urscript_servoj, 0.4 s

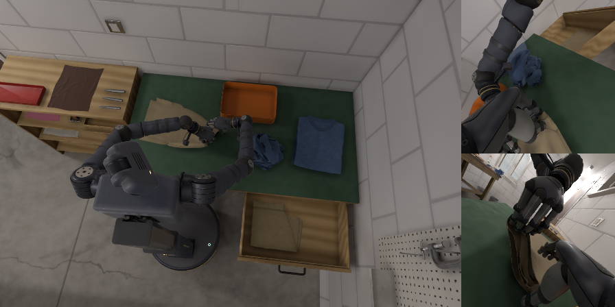R joints 35 32 -33 51 108 -80 -101, 537 -213 853, 2 43 -90, 3 90 43, 90, tips 15 -6 124, 20 100 125, 4 99 125, -13 99 122, -28 100 105. L joints 59 1 -86 74 75 -51 -27, 436 -181 899, -1 1 -100, 7 100 0, 0, tips 14 -32 123, 21 -46 124, 4 -46 124, -13 -47 122, -28 -49 109. Torso joints 800. Base. Camera -186 -345 2361, 36 2 -93, 6 -100 0
servoj([0.6080, 0.5515, -0.5785, 0.8977, 1.8839, -1.3915, -1.7661]) # right
rq_move(15) # right
set_thumb([0.015, -0.006, 0.124]) # right
set_index([0.020, 0.100, 0.125]) # right
set_middle([0.004, 0.099, 0.125]) # right
set_ring([-0.013, 0.099, 0.122]) # right
set_little([-0.028, 0.100, 0.105]) # right
servoj([1.0327, 0.0180, -1.4971, 1.2947, 1.3172, -0.8946, -0.4709]) # left
rq_move(255) # left
set_thumb([0.014, -0.032, 0.123]) # left
set_index([0.021, -0.046, 0.124]) # left
set_middle([0.004, -0.046, 0.124]) # left
set_ring([-0.013, -0.047, 0.122]) # left
set_little([-0.028, -0.049, 0.109]) # left
set_torso([0.800])
set_base([0.000, 0.000, 0.0000])

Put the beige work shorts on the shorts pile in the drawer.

servoj([0.5890, 0.5372, -0.5357, 0.8415, 1.9473, -1.4460, -1.8318]) # right
set_index([0.020, 0.099, 0.125]) # right
servoj([1.0333, 0.0179, -1.4974, 1.2959, 1.3163, -0.8948, -0.4690]) # left
set_thumb([0.021, -0.073, 0.102]) # left
set_index([0.018, -0.024, 0.112]) # left
set_middle([0.006, -0.035, 0.118]) # left
set_ring([-0.013, -0.048, 0.122]) # left
